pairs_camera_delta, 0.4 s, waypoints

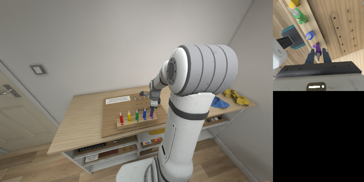R 121 142 698, 0 78 62, 12 -62 78, 27. Base. Camera 679, 0 -79 -62

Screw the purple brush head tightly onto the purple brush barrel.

position x=+0 y=+0 z=+0 rotation rx=+0.0 ry=-42.7 rz=-33.9 | base forward=+0 left=+0 turn_left=+0.0
